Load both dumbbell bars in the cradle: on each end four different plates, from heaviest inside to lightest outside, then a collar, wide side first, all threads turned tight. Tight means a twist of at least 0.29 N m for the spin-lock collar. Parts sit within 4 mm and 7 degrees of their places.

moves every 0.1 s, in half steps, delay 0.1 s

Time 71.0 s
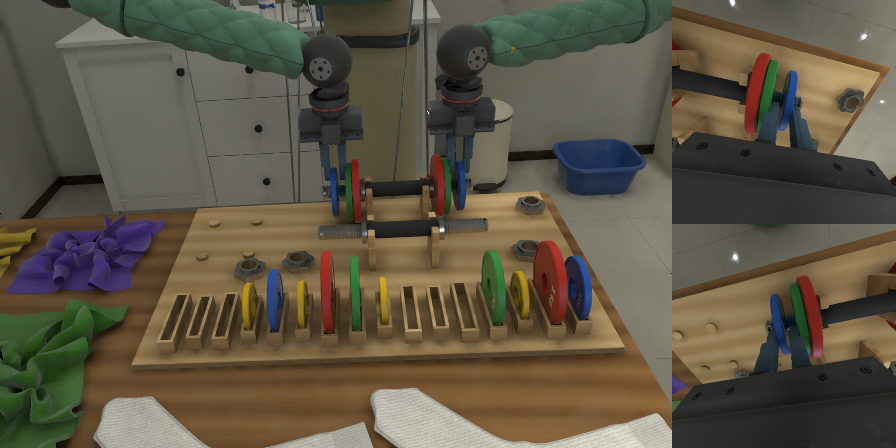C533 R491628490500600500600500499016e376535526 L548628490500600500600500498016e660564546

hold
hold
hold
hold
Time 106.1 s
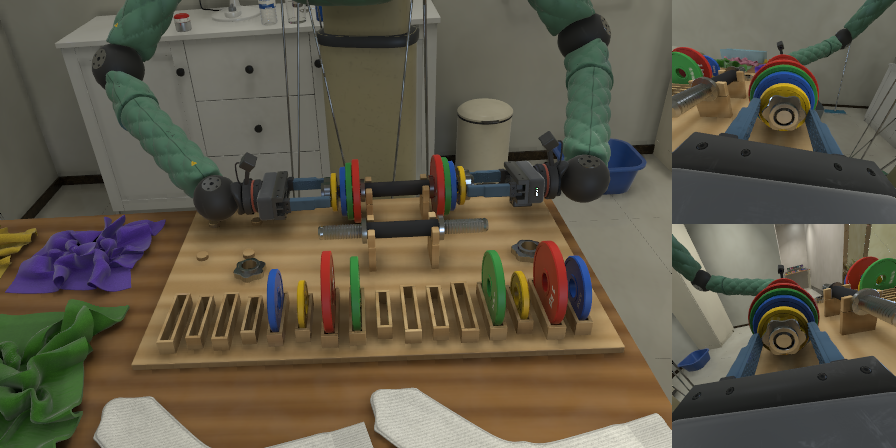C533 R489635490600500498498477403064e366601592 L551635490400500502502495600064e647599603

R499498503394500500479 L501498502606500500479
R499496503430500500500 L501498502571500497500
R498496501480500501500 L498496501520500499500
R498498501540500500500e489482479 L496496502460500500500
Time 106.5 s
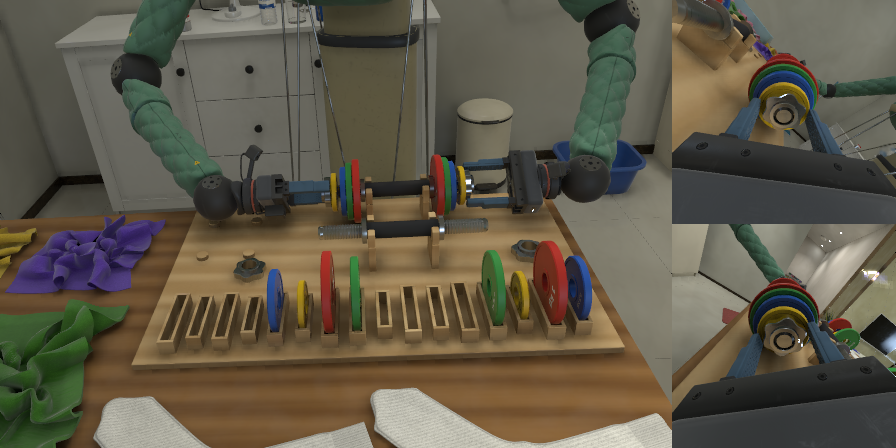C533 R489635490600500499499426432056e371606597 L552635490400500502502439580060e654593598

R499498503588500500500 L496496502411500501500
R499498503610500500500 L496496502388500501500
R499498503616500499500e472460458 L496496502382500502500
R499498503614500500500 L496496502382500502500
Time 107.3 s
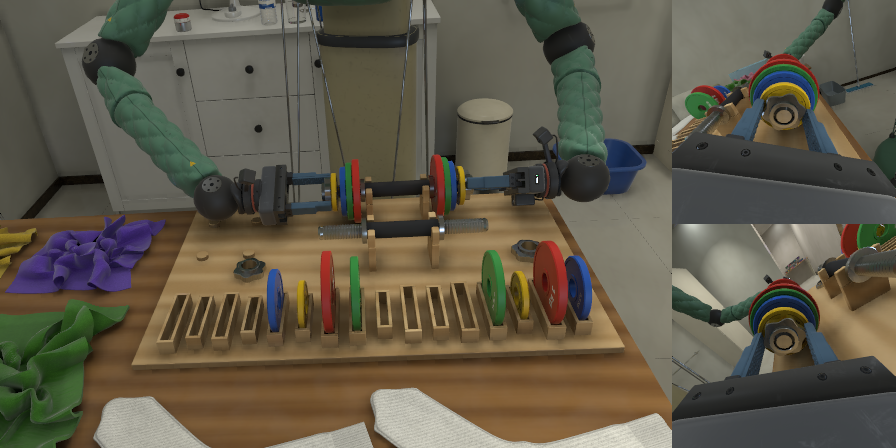C533 R489635490600499498499548412055e361592585 L551635490400500502502562578055e634609610

R499498503614498500500 L496496502382500502500
R499498503614498500500e487450448 L496496502382500502500
R499496503607498499510 L496496502391500502510
R499496503567498499509 L496496502429500503509
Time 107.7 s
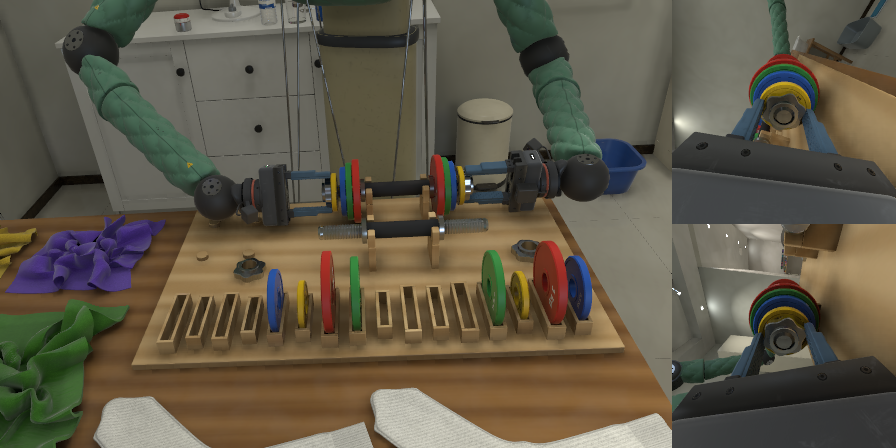C533 R489635490600500498500599487055e356580574 L551635490400501502501600496055e618618614

R499496503518498500500 L496496502479500502500
R498498505460498500500 L498496501538500500500
R497496504412500500500e515538528 L499496503585500499500
R497498504389500499500 L501496502610500500500
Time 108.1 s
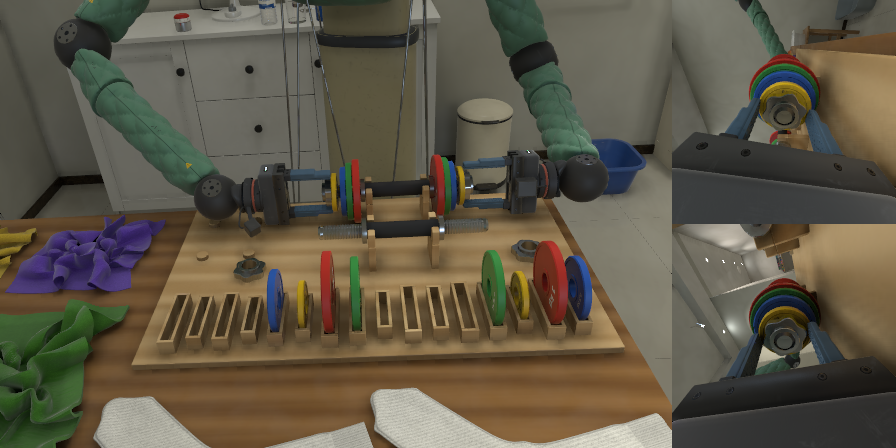C533 R489635490600500499499599487064e356582576 L551635489400500502500600496064e620617613

R498496501383500500500 L499496503616500499500
R499498503386500500500e525546536 L499498503614500498500
R499498503386500500500 L499498503612500499500
R498498501387500500500 L499496503612498499500e561460471
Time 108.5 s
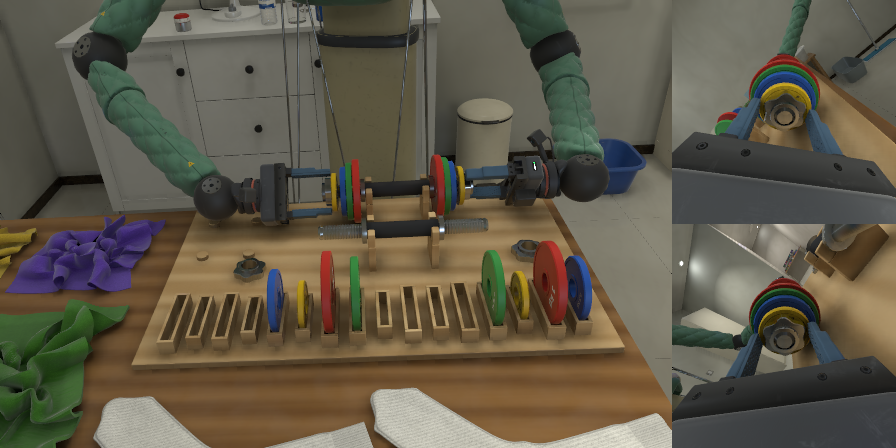C533 R489635490600500499499557418064e361592584 L551635490400500502502571571064e632610610

R499498503386502500500 L499496503616498499500
R499496503384502501500e533542533 L501496502616500499500
R499496503386500500500 L499498503614500500500
R498496501387500500500 L499496503612500499500
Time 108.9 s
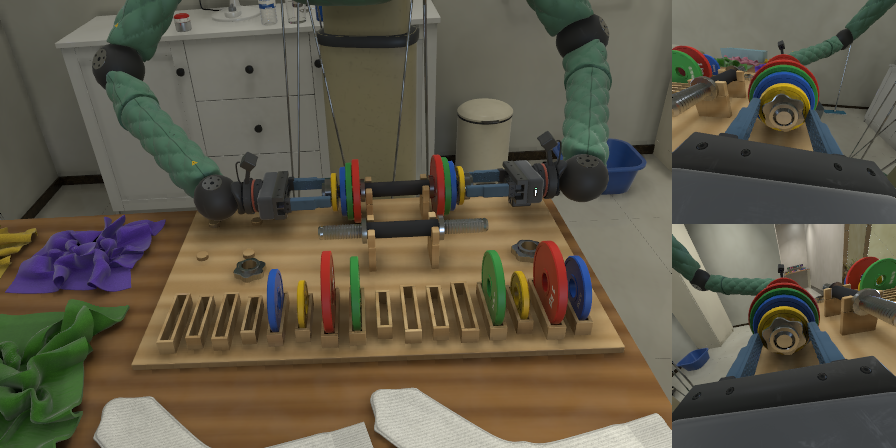C533 R489635490600500498498477403064e367601593 L551635490400500502502495600064e646600603

R499498503394500500479e538538525 L499498503607500499479
R499498503428500501500 L501496502571500497500
R498496501478500500500 L499498503520500499500
R501498502540500500500 L499496503458500501500
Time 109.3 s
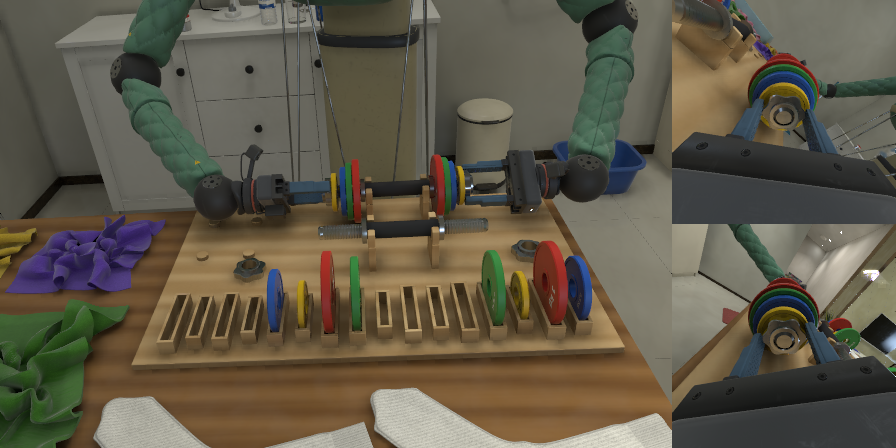C533 R489635490600500499499425434055e371606597 L551635490400500502501438579055e653593598

R501498502589500499500e478470466 L499496503411500501500
R501498502612500499500 L498496501388500501500
R499498503614500500500 L496496502386500500500
R499498503616500499500e471460457 L498496501384500501500e436552524
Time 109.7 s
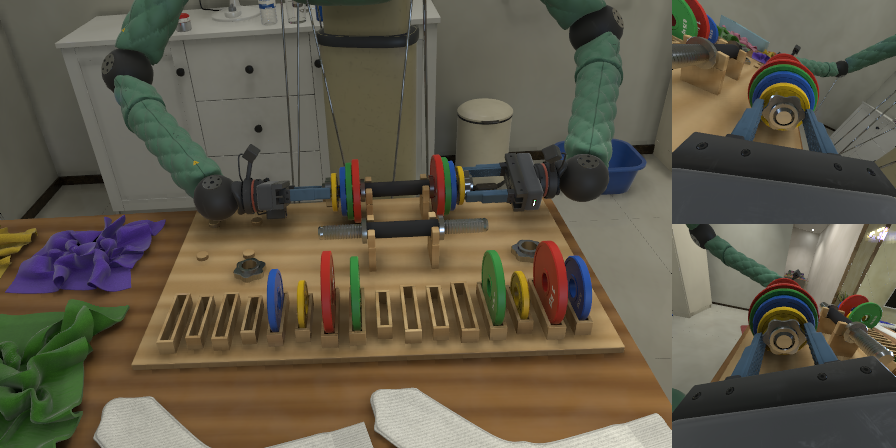C533 R489635490600500499499477403055e366599591 L551635490400501502502495600055e643603605

R499498503616500499500 L498496501382500502500
R499498503614500500500 L498496501385500503500
R499498503614500500500e480454452 L498496501383502504500
R499498503614498500500 L498496501385500503500
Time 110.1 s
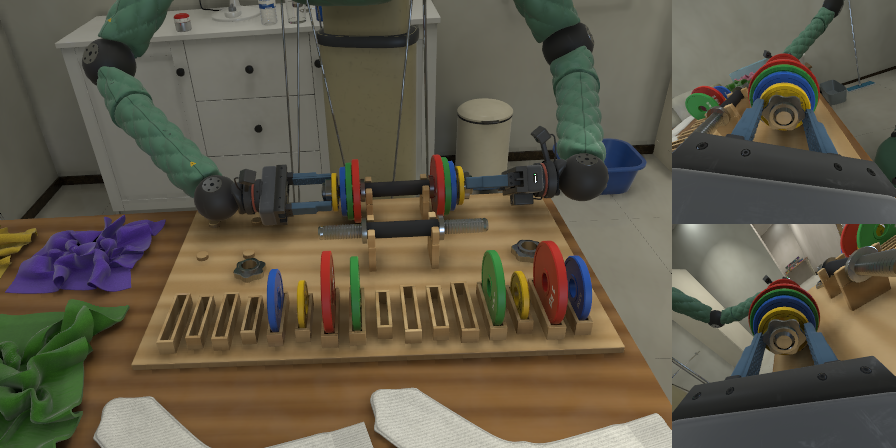C533 R489635490600500498499557418055e360590583 L551635490400500502501570572055e630612611

R499498503616498499500 L498496501382500502500
R500498504614498500500 L498496501382500502500
R500496504605498498500e490456451 L498496501393500501500
R500496504569498498500 L498496501429500503500
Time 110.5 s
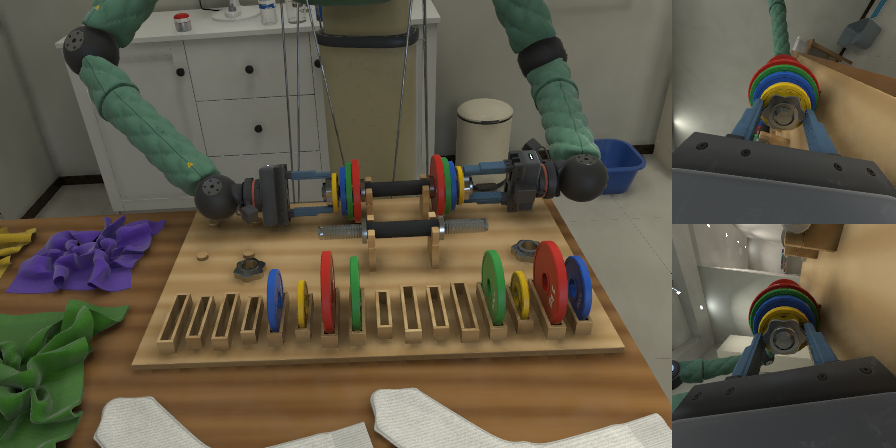C533 R489635490600500498500599486055e356580574 L551635490400501502501600496055e617619614

R500496504526498498500
hold
L498494501498500501500
hold
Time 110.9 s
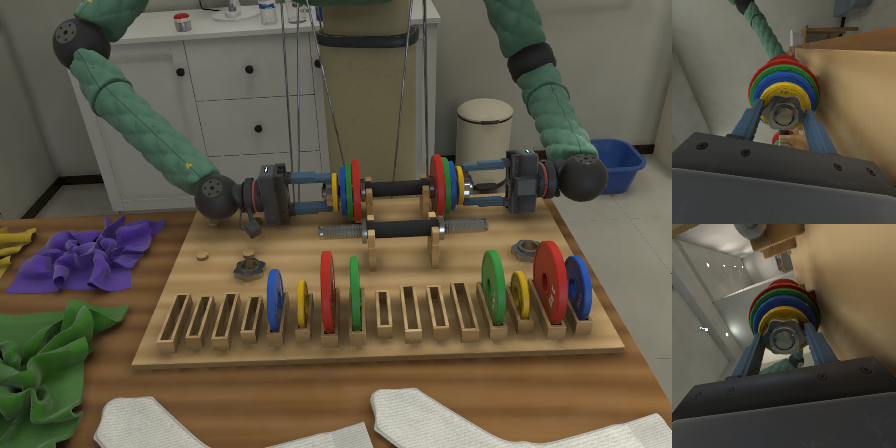C533 R489635490600500498500600507055e355579572 L551635490400501502500597475055e615620614

hold
R499496503499498498510 L498494501499500503510
R499496503493498499509 L498494501505500502509
R500496504454500499500 L498494501544498502500
R499496503412500500500 L498496501588498500500
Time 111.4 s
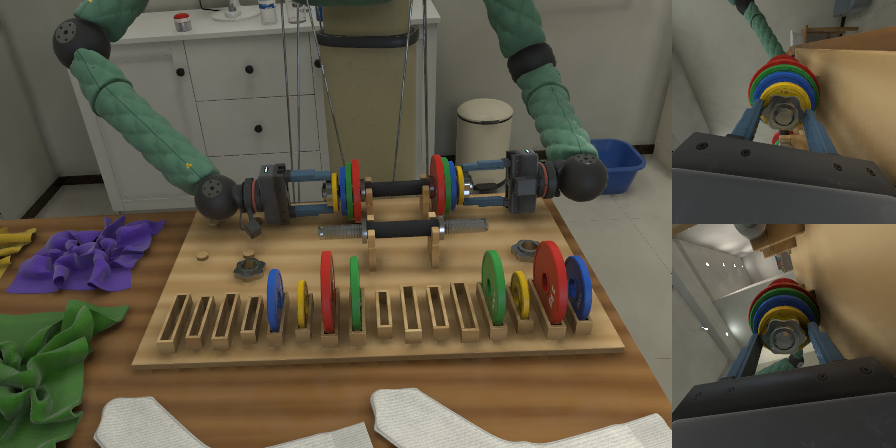C533 R489635490600500498500600503065e356580574 L550635490400501502500598480064e617619614

R499498503390500500500 L501498502610500500500
R498496501386500500500e525546536 L501498502613500500500
R499500503387500500500 L499498503612500499500
R499498503386500500500 L499496503614500498500e565460473
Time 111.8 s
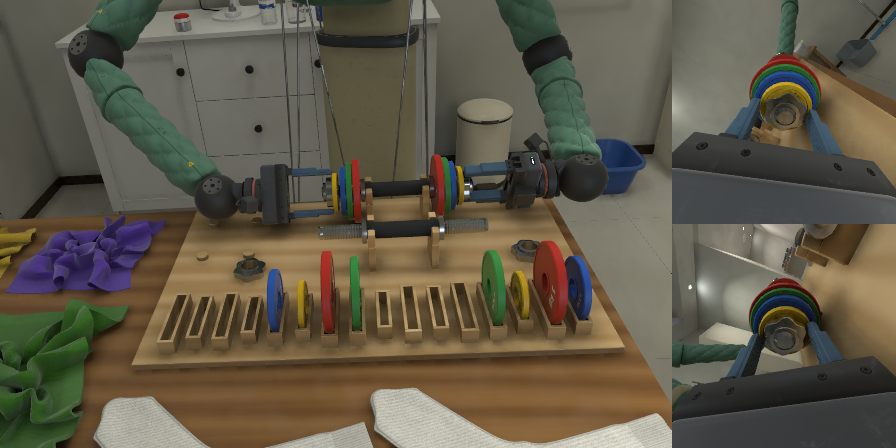C533 R489635490600500498499572431064e360590583 L551635490400500502501583555064e628612611

R499498503386500500500 L499498503614500498500
R499496503386500500500e530542532 L499498503614500500500
R499498503388500501500 L499496503612500499500
R498498501388500501500 L499496503612500499500
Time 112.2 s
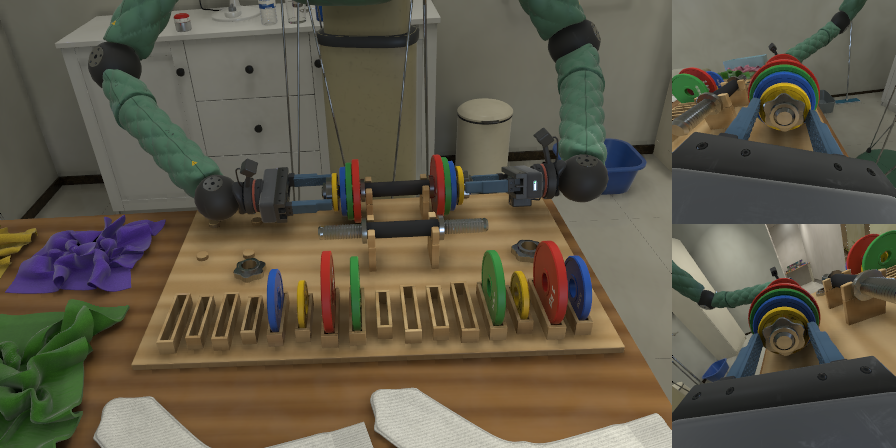C533 R490635490600500499499497400064e365599591 L550635490400500502502515599064e642604605

R499496503387500500500e538540530 L499496503614498498500
R499496503394500499479 L499498503607498499479
R499496503430500500500 L501496502570500500500
R499498503479500499500 L499498503520500499500
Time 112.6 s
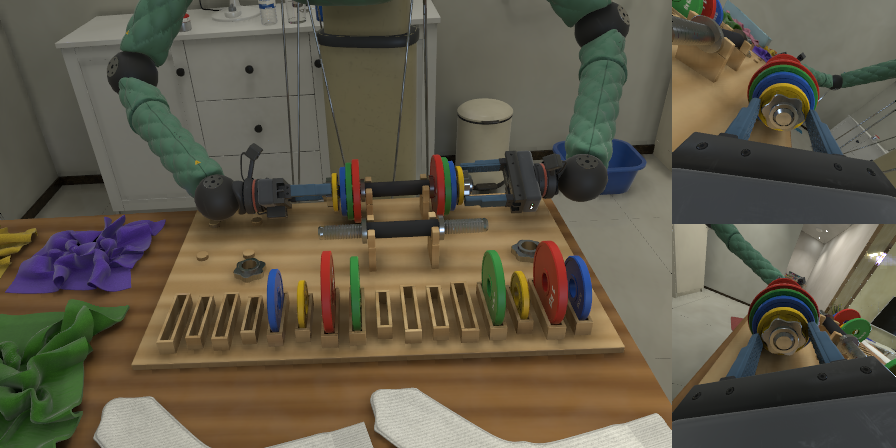C533 R489635490600500499499428430055e372606597 L550635490400500501501442581064e652594599

R498498501540500500500 L497496504457500500500e480520506
R501498502588500500500 L497496504411500501500
R501498502612500499500e470462459 L496496502388500501500
R499498503616500499500 L496498502382500502500
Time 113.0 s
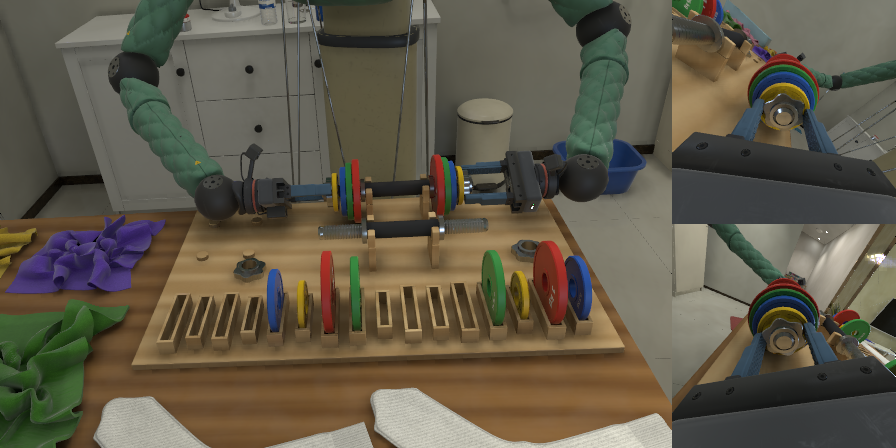C533 R490635490600500499499457410055e368602593 L551635490400500502502474596055e646600604

R499498503617500500500 L496498502382500502500
R499498503616500499500e475456456 L496498502384500501500
R499498503617500500500 L496498502381500501500
R499498503614500500500 L496496500384500501500
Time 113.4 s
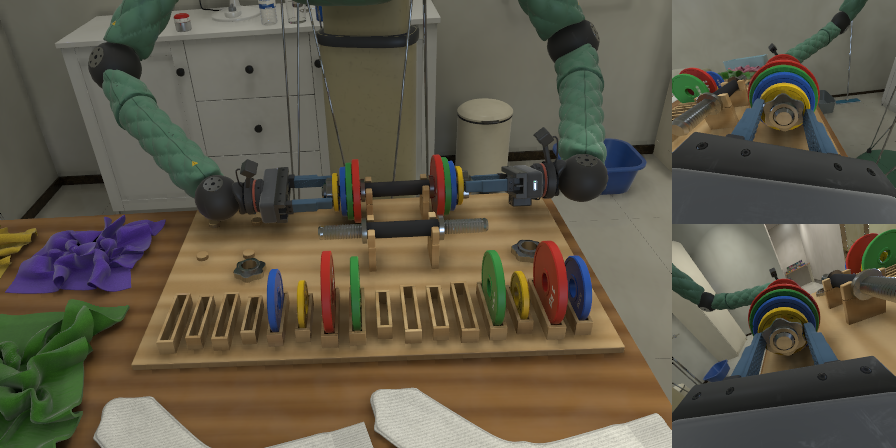C533 R490635490600499498499539408055e361592585 L550635490400500502502554584055e632610610

R499498503614500500500 L496496500384500501500
R500498504616498499500e482452448 L496496500380500503500
R500498504614498500500 L497496499382500502500
R500498504607498499510 L497496499391500502510
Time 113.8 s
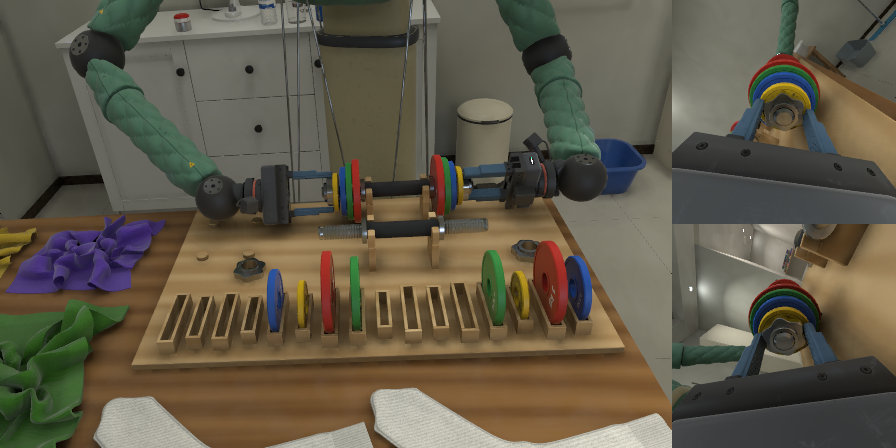C533 R490635490600500498499594467055e357583576 L550635490400500502501599517055e619618613

R500496504569498498509 L497496499428500501509
R500496504520498499500 L497494499476500501500
R499496503460498500500 L498496501537498501500
R499498503411498501500e516534526 L499496503586498501500
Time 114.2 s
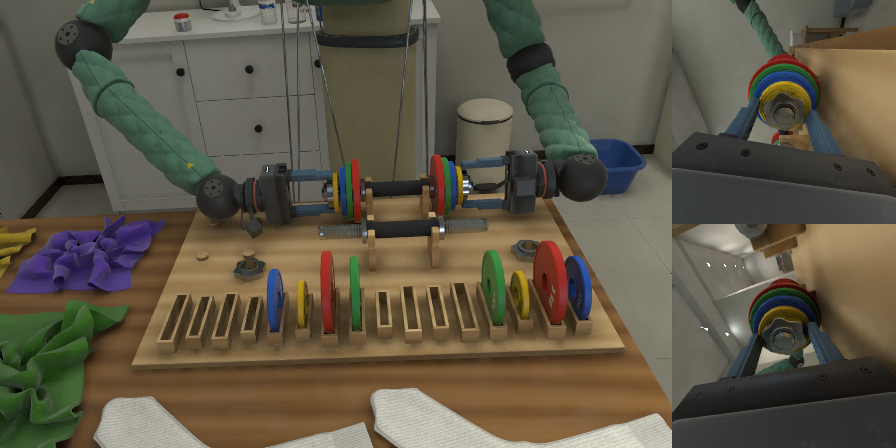C533 R490635490600500498500600506064e356580573 L550635489400501502500597477064e615620614

R499498503388500501500 L499496503610500500500
R499496503386500500500 L499496503612500499500e562468477
R499498503387500500500 L499498503614500498500
R498498501386500500500e527546535 L499498503614500500500
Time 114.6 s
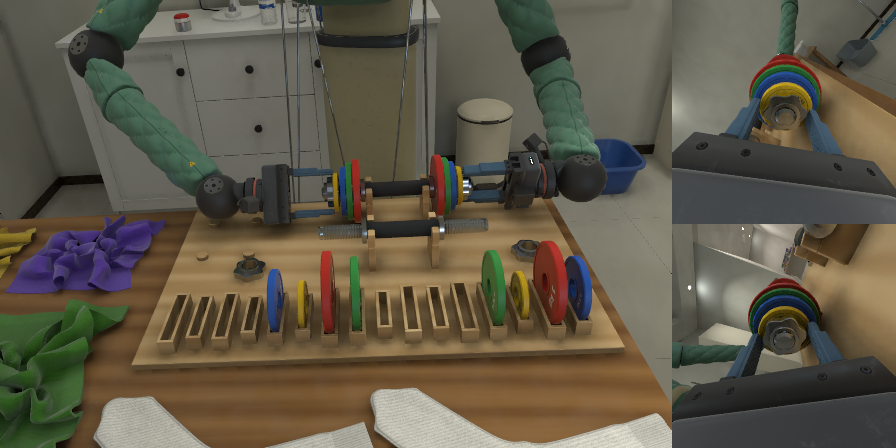C533 R490635490600500499499572431064e360591583 L550635490400500502501584555064e629613611

R499498503387500500500 L499498503613500500500
R498496501387500500500 L499496503614500498500
R499498503386500500500e535542534 L499496503615500497500
R499496503386502500500 L499496503612500499500
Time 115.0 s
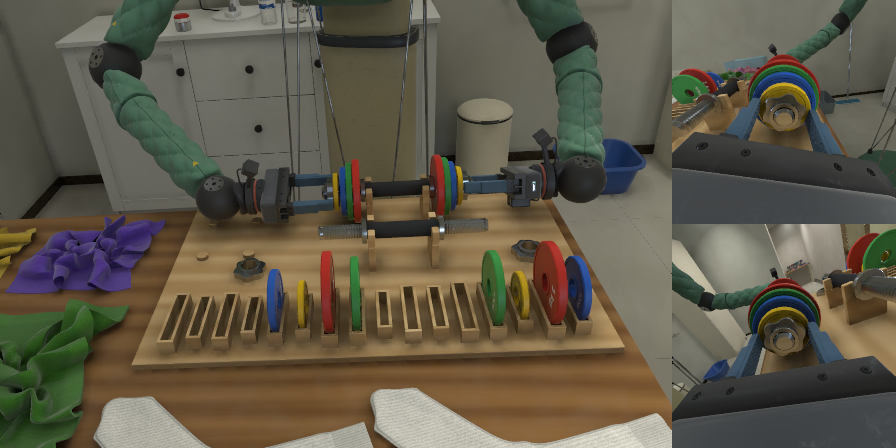C533 R490635490600500499499497400064e366600591 L550635490400500502502515599064e641604605

R499496503387500500500 L499498503612498499500
R499498503394500500479e534534523 L499498503605500498479
R498498501431500502500 L501498502569500498500
R498498501480500501500 L501496502520500499500
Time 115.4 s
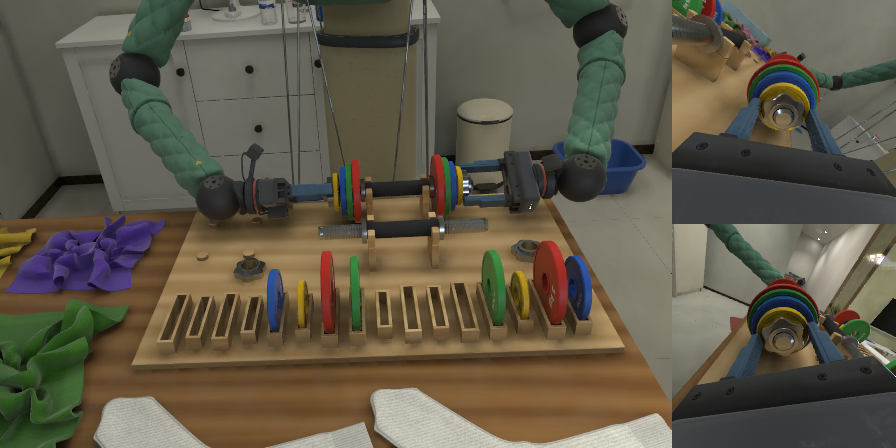C533 R490635490600500499499428430064e372606597 L550635490400500502502442581062e652595599

R499496503540500500500 L497496504460500500500
R499496503589500497500 L497496504411500501500e454542524
R499496503609500498500 L497496504388500501500
R499496503616500499500e470460459 L496496502384500501500
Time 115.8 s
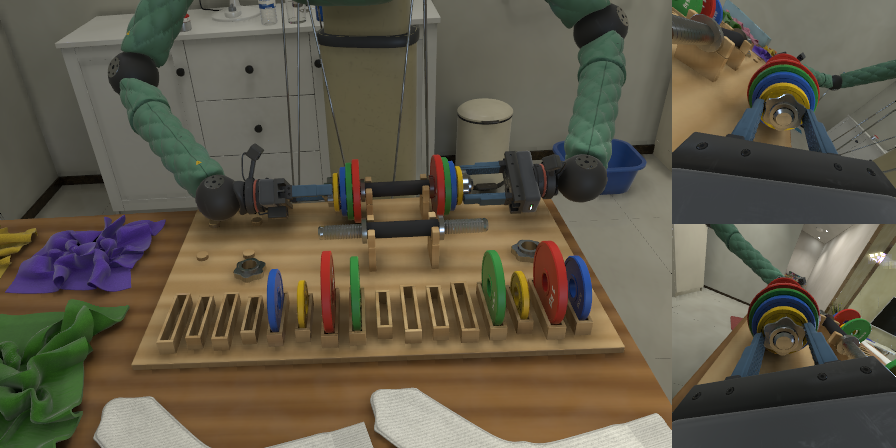C533 R490635490600500499499458409055e368602593 L550635490400500502502474597055e645601604

R499496503616502499500 L496496502384500501500
R499496503614500500500 L496496502385500503500
R499496503614500500500e477456456 L496496502383500504500
R499496503614500500500 L498496501384500501500
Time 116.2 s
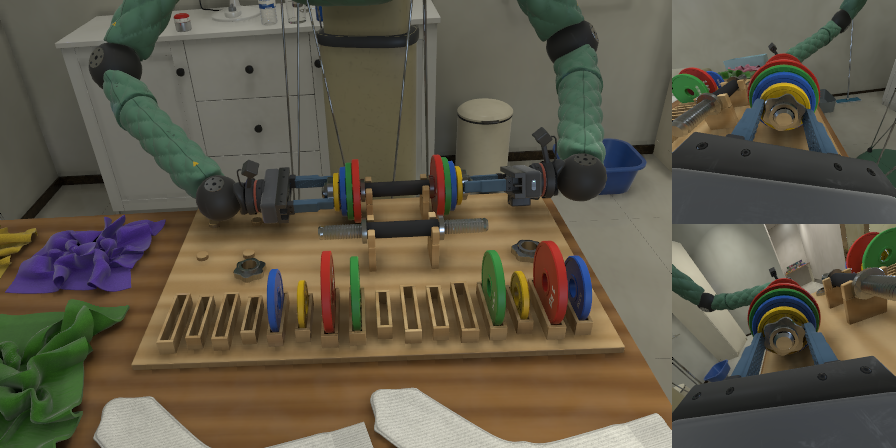C533 R490635490600500499499529404055e363596587 L550635490400501502502545589055e635609609

R499496503613500500500 L498496501385500503500
R499496503614500500500e483452450 L498496501382500502500
R499496503616500499500 L498496501382500502500
R499496503607500499500 L498496501391500502500
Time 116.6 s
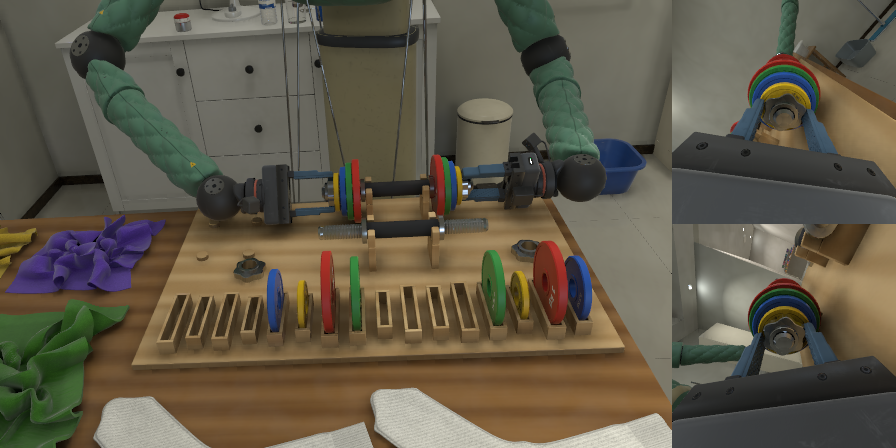C533 R490635490600500498499590456055e358586579 L550635490400501502501596527055e621617613

R499496503567498499500 L498496501431500502500
hold
R499496503504500500500
L498494501498500501500
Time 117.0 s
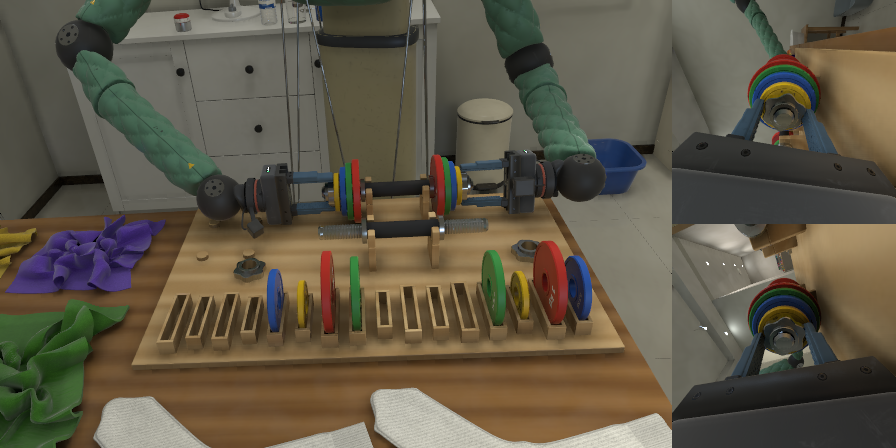C533 R490635490600500498500600507055e356580573 L550635490400501502500597476055e614620614

hold
hold
R499496503500500500510 L498494501499500503510
R499496503493500499509 L498494501505500502509
R499498503455500501500 L498496501545500499500
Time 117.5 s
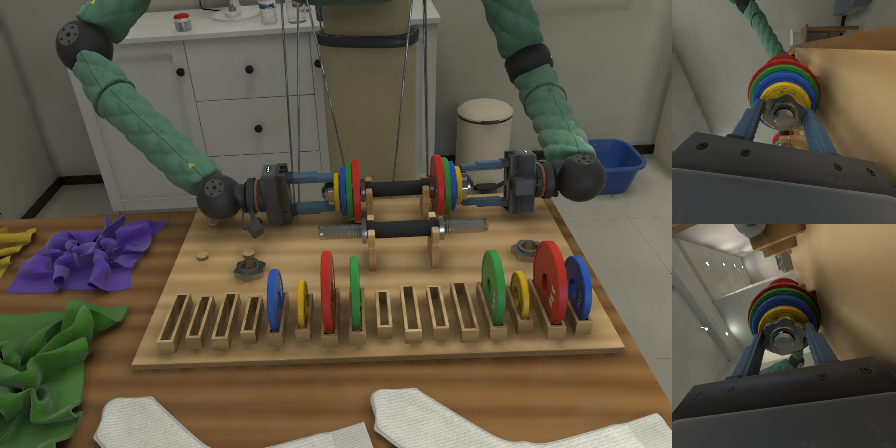C533 R490635490600500498500600507065e356580573 L550635490400500502500597475065e614620614

R499498503412500500500e516536526 L499498503588500500500
R499498503392500500500 L501498502608500500500
R499498503388500501500 L499498503612500499500
R499498503388500501500e525546536 L499496503614500498500
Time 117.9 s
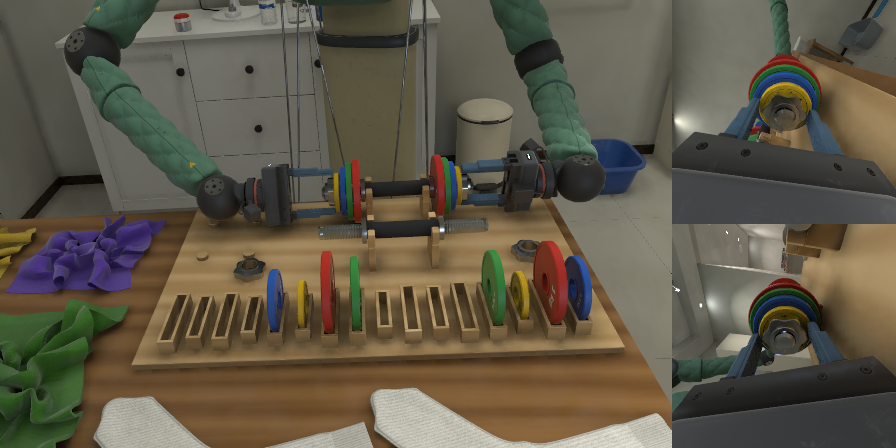C533 R490635490600500499500590456064e358586578 L550635490400500502500596527065e621617613

R498496501386500500500 L499496503614500500500e565462473
R499498503385500499500 L499498503614500500500
R499498503386500500500e532544535 L499498503614500498500
R499498503387502500500 L499496503614500498500
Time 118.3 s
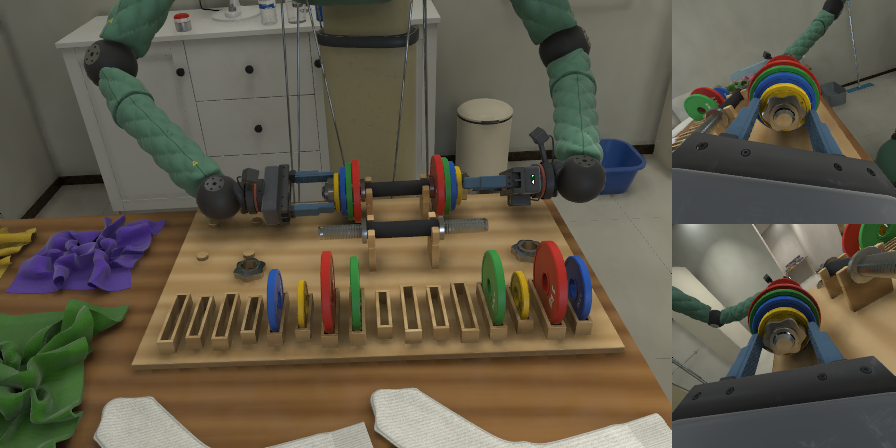C533 R490635490600500499499528404064e363596587 L550635490400500502502545589064e634609609

R498496501386502500500 L499496503614500498500
R499498503384500501500e537538528 L499496503616500499500
R498496501393500501479 L499496503607498499479
R499498503433500501500 L499498503567498499500
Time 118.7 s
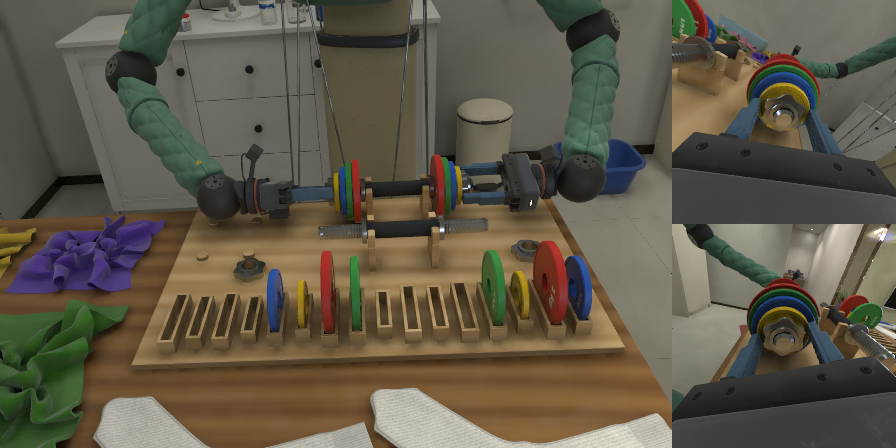C533 R490635490600500498499440420064e372606596 L550635490400500502502455589064e650597600

R500498504479500499500 L499498503518500500500
R499496503540500500500 L497496504459502499500
R501496502589500499500e475470465 L497496504412500500500
R501496502611500497500 L496496502391500502500
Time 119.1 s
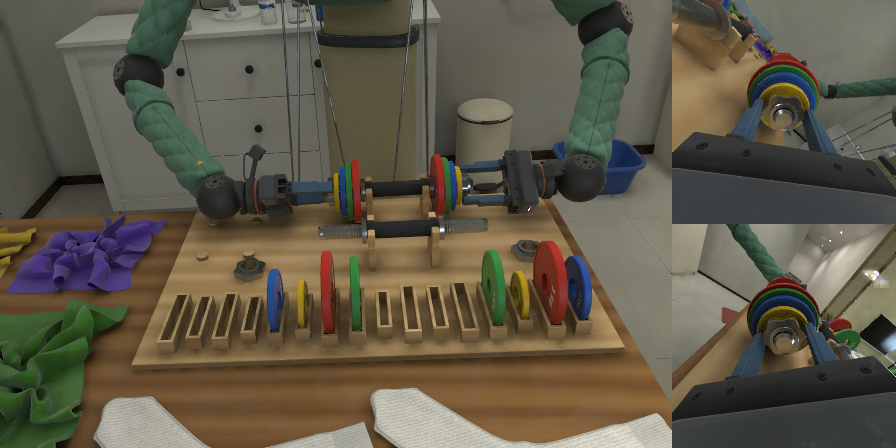C533 R490635490600500498499440420055e370604595 L550635490400500502501456590055e647599603

R501496502616500499500 L496496502384500501500
R499496503614500498500e474460457 L496496502384500501500
R501496502614500498500 L496496502382502502500
R501496502614500500500 L496496502380502503500
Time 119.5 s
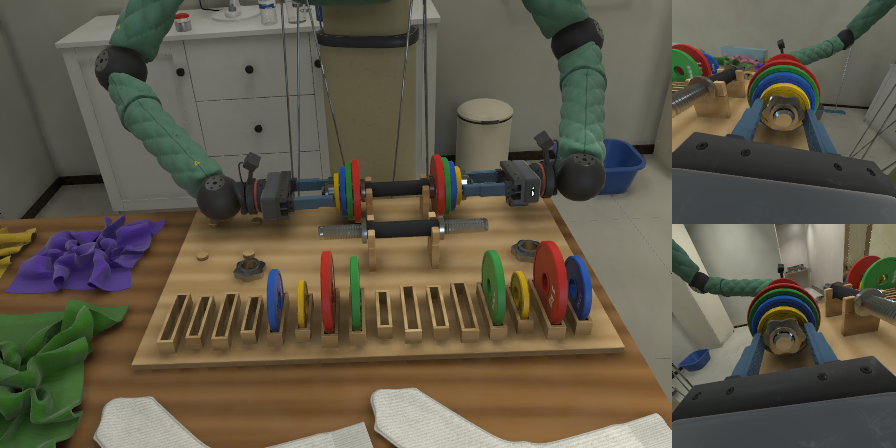C533 R490635490600500498499519402055e363596587 L549635490400501501501535594055e634609609

R501496502614500500500 L496496502382502502500
R501496502616500499500e482452451 L496496502382500502500
R501496502616500499500 L497496499382500502500
R501496502614498500500 L497496499382500502500
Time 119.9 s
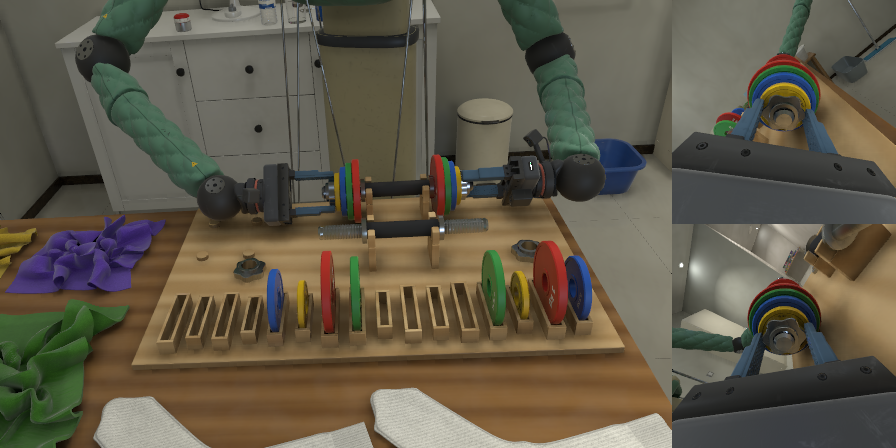C533 R491635490600500498499585448055e359586579 L549635490400501502501593537055e621617613

R501496502607498499510 L497496499389500503510
R499496503569498498509 L497496499428500504509
R499496503520500499500 L497494499477498503500
R499498503460500500500e508516507 L498494501539498502500
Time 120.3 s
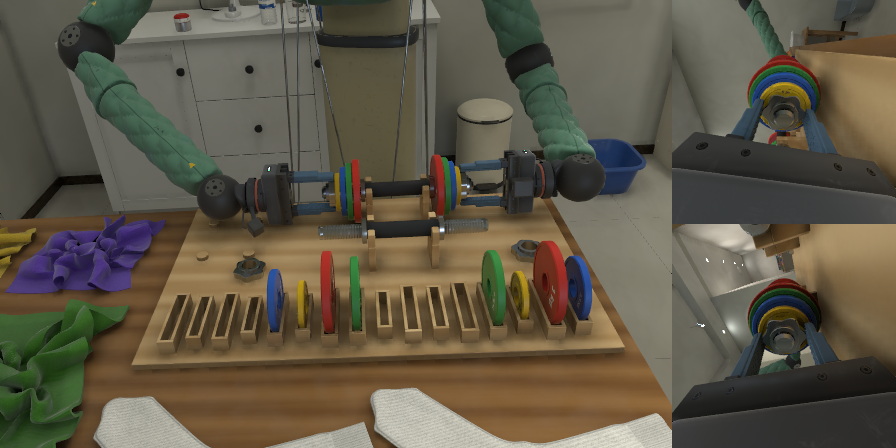C533 R491635490600500498500600506064e357581573 L549635490400501502500597476065e613620614

R499498503412500500500 L499496503586500501500
R499496503388500501500 L499496503607500499500
R500498504386500500500e524548537 L499496503612500499500e561468480
R499498503386500500500 L499498503614500500500
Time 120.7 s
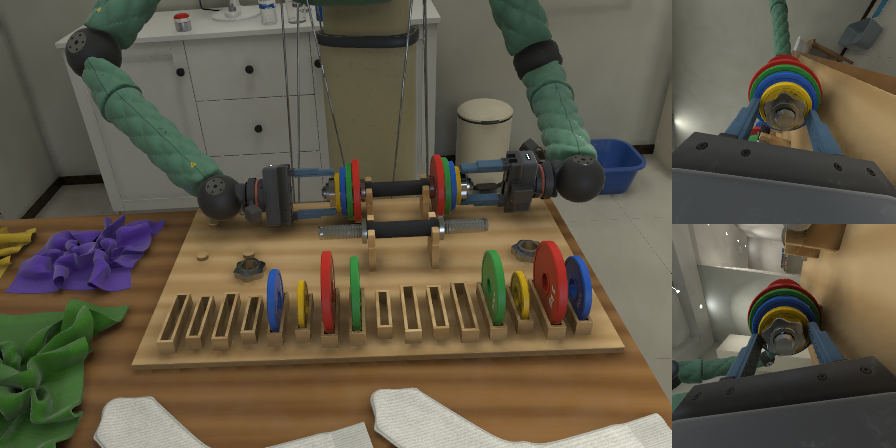C533 R491635490600500498499590456064e359587579 L549635489400500502501596527064e620617613

R499498503386500500500 L501498502616500499500
R499498503388500501500 L499498503614500498500
R498496501386500500500e533542533 L499496503614500498500
R497498504387500500500 L498496501612498499500
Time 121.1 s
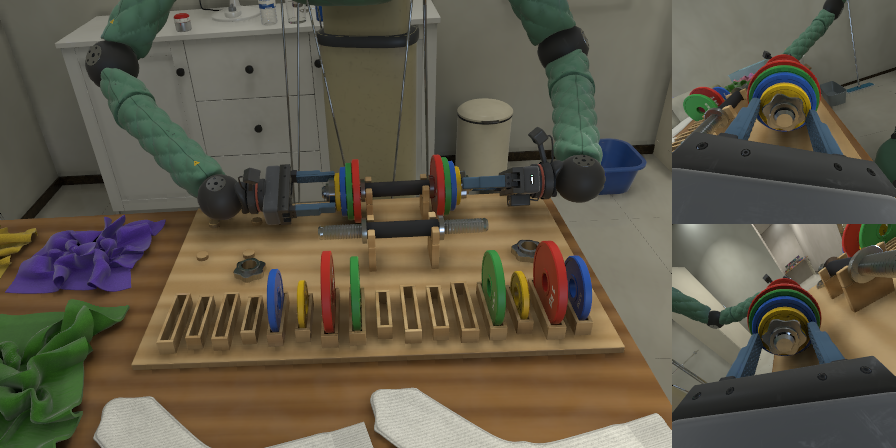C533 R491635490600500499498518402064e365598589 L549635490400500502502535594064e637607607

R499498503387500500500 L498496501612498499500
R499498503386500500500e537538528 L499498503614500500500
R498496501393500501479 L499498503607500499479
R498498501430500500500 L499498503569500498500
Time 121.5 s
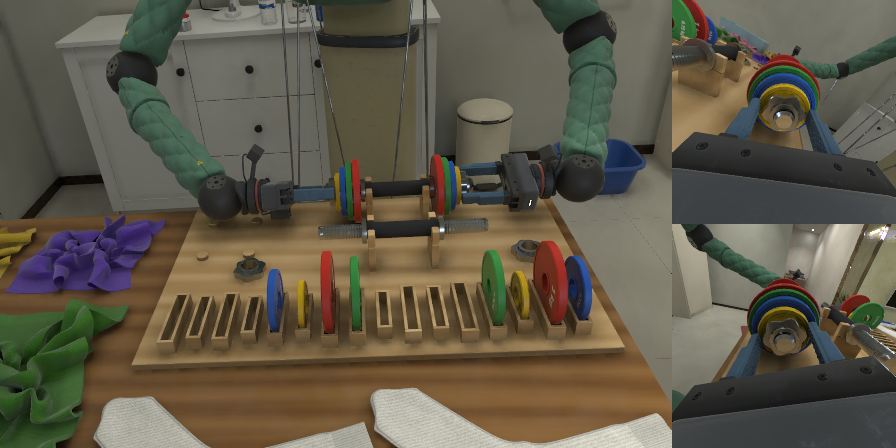C533 R491635490600500499499441419064e372606596 L549635490400500502502456590064e649598601

R501496502478500500500 L499496503
R501496502533500499500 L499496503482500500500
R501496502573500498500 L499496503454500499500
R501496502594500499500e474468466 L499496503442500501500
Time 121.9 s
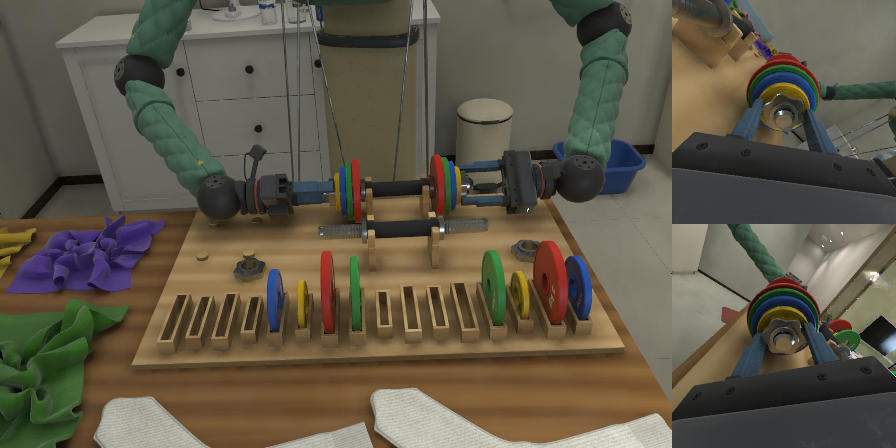C533 R491635490600500499499437422055e371605595 L549635490400500502502446584055e648598601

R501496502598500499500 L499496503438500503500
R499496503598500499500 L499496503438500503500
R499496503597500500500e476464463 L499496503440500502500
R499496503597500500500 L499496503440500502500
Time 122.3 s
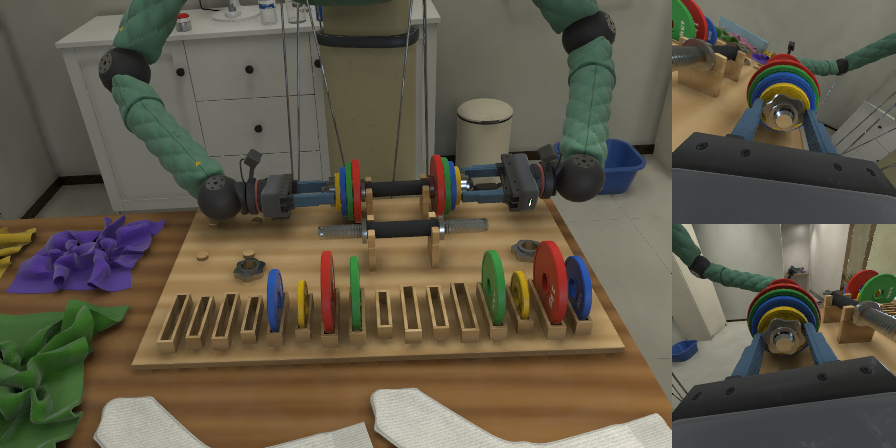C533 R491635490600499498498503400055e365598589 L549635490400500502502487599055e642604605

R499496503597500500500 L499496503440500502500
R499496503597500500500 L499496503442500501500
R499496503598500499500e482460457 L501496502440500502500
R499496503597498500500 L501496502440500502500
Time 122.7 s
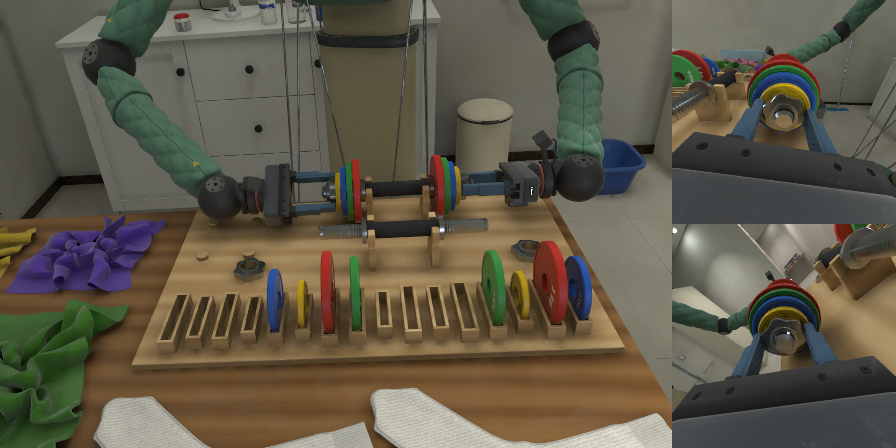C533 R491635490600500498499567426055e360590582 L549635490400501502502529596055e635609609

R499496503589498499510 L501496502445500502500
R499496503558498499509 L501496502465500502500
R499496503517500498500
R499496503468500499500
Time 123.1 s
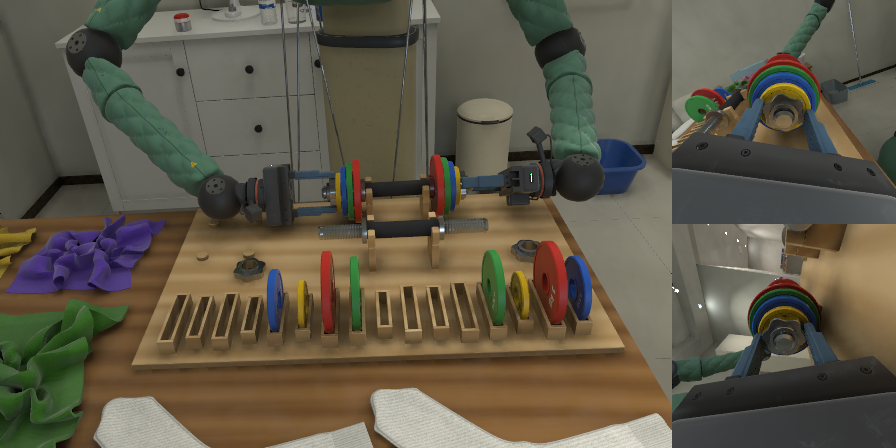C533 R491635490600500498499595469064e358585577 L549635490400500502502558581055e630612610

R498498505428500501500e516528519
R499498503409500502500
R499498503406500501500
R499498503406500501500
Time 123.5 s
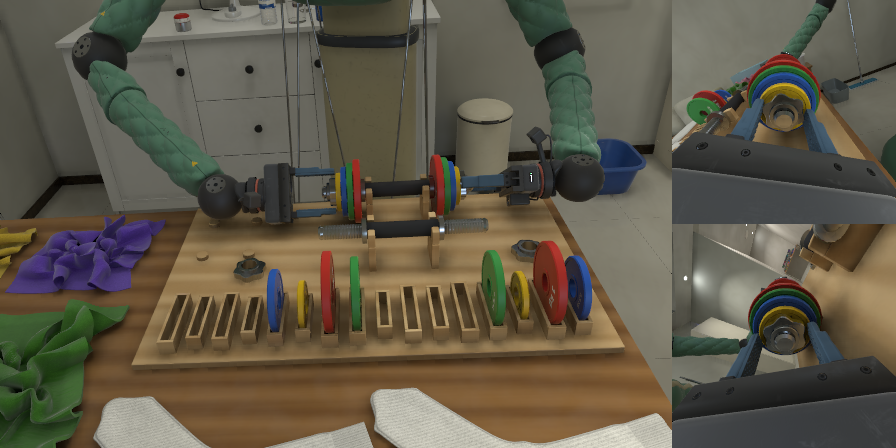C533 R491635490600500498499575433064e360589582 L549635490400500502502558581055e630612610

R499496503414500499479
R498498501442500501500e517522511
R499496503479500499500 L501496502496500500500
R499496503524500499500 L501496502471500501500
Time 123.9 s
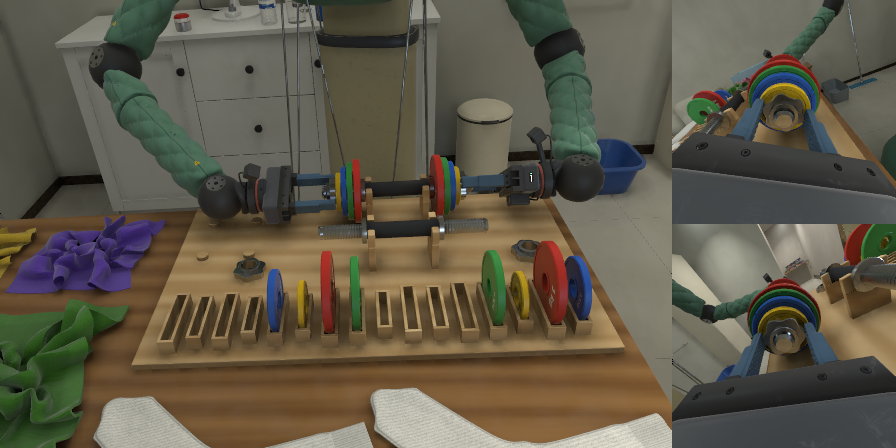C533 R491635490600500498498525403055e364596588 L549635490400500502502558581055e630612610

R499496503555500498500 L501496502445500502500
R499496503570500500500 L501496502431500502500
R499496503567500499500 L501496502434500503500
R499496503545500499500 L500496500456500502500
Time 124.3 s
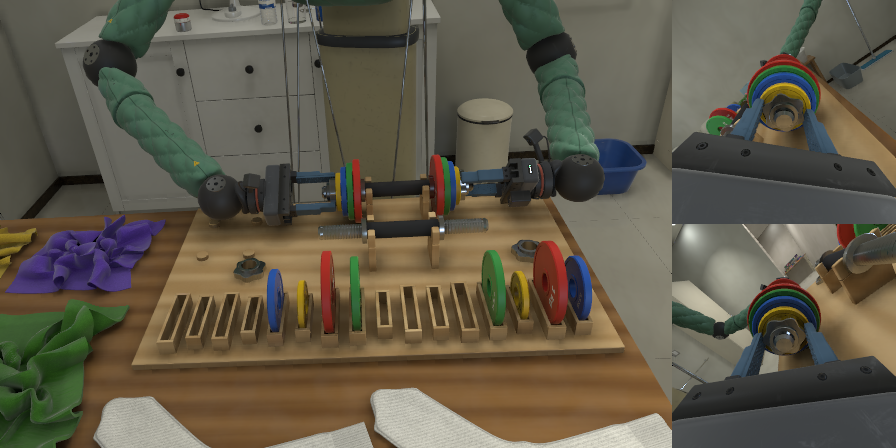C533 R491635490600500498498558419056e361592584 L549635490400500502501584554055e623616612

R497498504522500500500
R499498503
Re502494490
hold
